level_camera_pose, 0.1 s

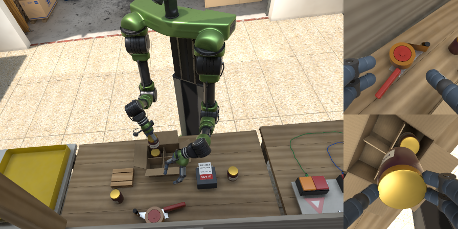R -255 1190 833, 8 99 7, -61 -1 79, 49, tips 0 -33 145, 12 32 146, -12 34 147. L -140 1181 574, -51 68 -52, -72 0 70, 60, tips 0 39 146, 12 -38 146, -12 -38 146. Base. Camera 2273, -9 76 64, 99 12 0
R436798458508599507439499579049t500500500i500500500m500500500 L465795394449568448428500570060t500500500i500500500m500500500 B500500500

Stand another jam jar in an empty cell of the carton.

R452798449507599508423500563034t500526491i500478494m500476494 L465795394449568448429500570060
